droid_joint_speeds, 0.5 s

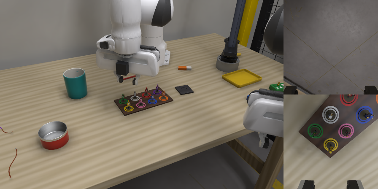R joints -51 3 58 155 -5 24 9, 465 -307 123, 0 0 -100, -3 100 0, 38. L joints 21 27 0 109 0 43 21, 648 134 147, 0 0 -100, 0 100 0, 80. Camera 1080 -36 508, -79 -28 -55, -34 94 0

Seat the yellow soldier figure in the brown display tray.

done
